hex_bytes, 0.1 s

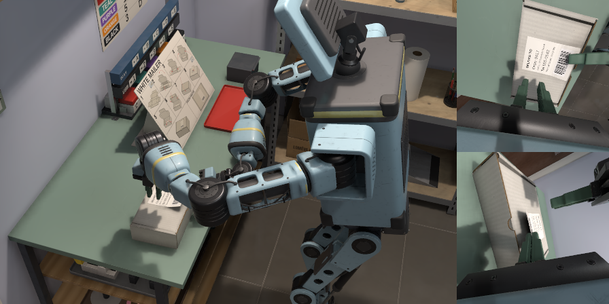R -133 1356 1259, -93 36 -6, -37 -93 9, 0. L -223 1311 1217, -3 100 0, 96 3 -27, 20. Base. Camera 1447, 0 68 73, 100 -1 0

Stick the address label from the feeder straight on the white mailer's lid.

800800800800800800FF38AC805848800800800D23800800800
